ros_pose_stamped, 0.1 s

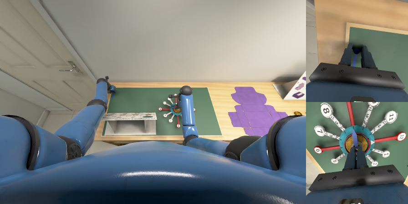R 468 -213 99, 0 0 -100, 100 -1 0, 8. L 667 393 27, 29 -2 -96, -5 -100 0, 28. Base. Head 0 62. Camera 95 0 871, 47 0 -88, 0 -100 0
right_pose: {position: {x: 0.4675, y: -0.2125, z: 0.0993}, orientation: {x: -0.711, y: -0.703, z: 0.000, w: 0.000}}
right_gripper: {position: 0.0077}
left_pose: {position: {x: 0.6668, y: 0.3932, z: 0.0271}, orientation: {x: 0.989, y: -0.026, z: 0.149, w: 0.004}}
left_gripper: {position: 0.0278}
base: {forward: 0.0000, left: 0.0000, turn_left: 0.000}
head: {pan: 0.000, tilt: 1.079}

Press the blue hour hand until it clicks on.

right_pose: {position: {x: 0.4672, y: -0.2125, z: 0.0995}, orientation: {x: -0.711, y: -0.703, z: -0.001, w: 0.001}}
right_gripper: {position: 0.0088}
left_pose: {position: {x: 0.6666, y: 0.3929, z: 0.0274}, orientation: {x: 0.989, y: -0.026, z: 0.149, w: 0.004}}
base: {forward: 0.0000, left: 0.0001, turn_left: 0.000}
